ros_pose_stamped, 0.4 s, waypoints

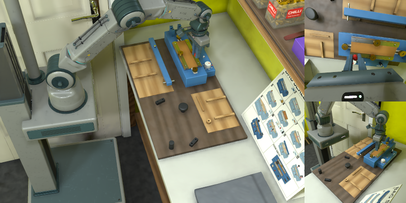R 635 102 146, -1 0 -100, -31 95 0, 15. Camera 217 -1179 1383, 11 64 -76, 98 -17 0
pose: {position: {x: 0.6352, y: 0.1021, z: 0.1465}, orientation: {x: 0.155, y: -0.988, z: 0.000, w: 0.005}}
gripper: {position: 0.0145}

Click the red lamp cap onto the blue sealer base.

pose: {position: {x: 0.6895, y: 0.1605, z: 0.0974}, orientation: {x: 0.209, y: -0.978, z: 0.002, w: -0.002}}
gripper: {position: 0.0000}
